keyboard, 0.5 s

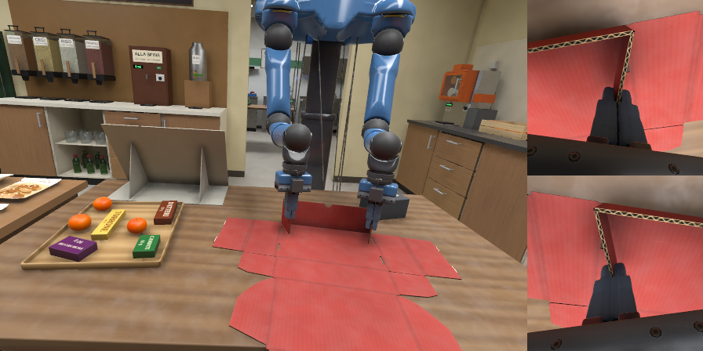R 97 353 716, -1 100 -9, 98 3 18, 2. L 327 356 683, -1 99 -10, 88 -4 -47, 6. Base. Camera 424, 2 32 95, 100 -6 0

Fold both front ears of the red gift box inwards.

R> a16 s1 e13 l1 z18 L> d14 s7 q13 j1 z14
